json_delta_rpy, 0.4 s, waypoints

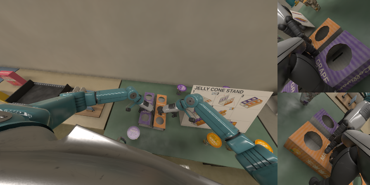R 409 -74 65, 2 -11 -99, -12 99 -11, 42, tips 15 8 118, 15 86 118, 6 44 74. L 393 64 37, 0 0 -100, -12 99 0, 59, tips 14 4 124, 15 -98 126, 6 -43 75. Base. Head 19 53. Camera 108 24 666, 56 20 -80, 33 -94 0

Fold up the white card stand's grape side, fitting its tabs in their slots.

{"right": {"position": {"x": -1.2, "y": -1.4, "z": -9.2}, "rotation": {"roll": -1.6, "pitch": 0.1, "yaw": 0.0}, "grip": 0.49, "thumb": {"thumb_x": -0.1, "thumb_y": -0.1, "thumb_z": 0.0}, "index": {"index_x": 0.0, "index_y": 10.7, "index_z": 1.1}, "middle": {"middle_x": 0.0, "middle_y": 0.0, "middle_z": 0.1}}, "left": {"position": {"x": 0.3, "y": 2.3, "z": -10.2}, "rotation": {"roll": 0.0, "pitch": 0.3, "yaw": 0.0}, "grip": 0.46, "thumb": {"thumb_x": 0.9, "thumb_y": -5.0, "thumb_z": 1.1}, "index": {"index_x": 0.0, "index_y": 4.0, "index_z": 0.0}, "middle": {"middle_x": 0.1, "middle_y": -0.4, "middle_z": -0.8}}, "base": {"forward": 0.0, "left": 0.1, "turn_left": 0.0}}
